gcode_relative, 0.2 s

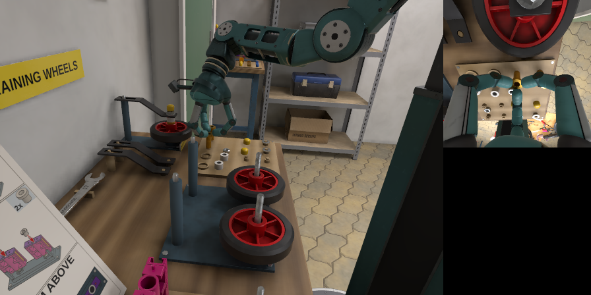R 300 -382 37, 0 0 -100, -93 -37 0, 16, tips 0 -18 136, 14 8 137, -13 8 137. Base. Camera 615 217 329, -46 -78 -43, -87 49 4

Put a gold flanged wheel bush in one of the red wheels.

G91 G1 X-0.2 Y-0.1 Z6.5 A0.0 B0.0 C0.0 S1.5
M100 (thumb) 0.0 1.8 -0.4
M100 (index) -1.4 -0.2 0.3
M100 (middle) 1.2 -0.1 0.1
